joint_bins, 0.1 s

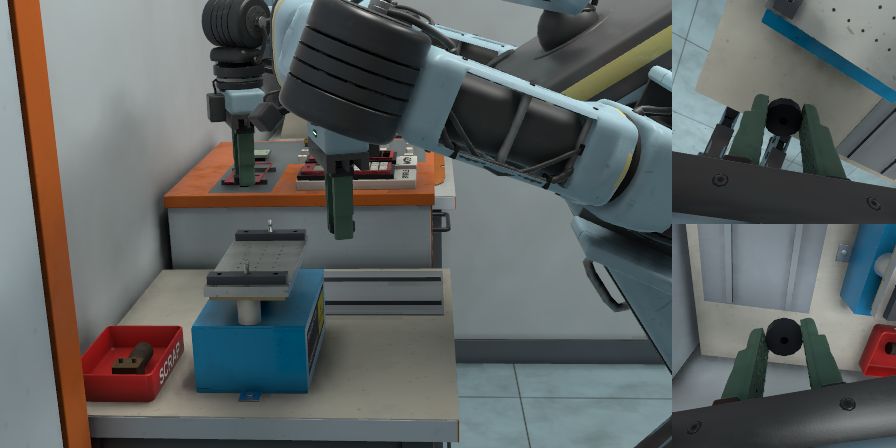R joints 137 31 -91 89 -78 97 -142, 551 -159 991, 1 0 -100, -35 94 -1, 29. L joints 147 30 -94 118 113 -87 104, 396 86 987, 0 -1 -100, 29 -96 1, 27. Torso joints 341. Base. Camera 291 1144 1290, 10 -96 -27, -100 -9 -4

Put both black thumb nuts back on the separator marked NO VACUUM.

129 121 129 133 129 127 132 1 126 129 126 115 126 125 114 1 128 128 128 128
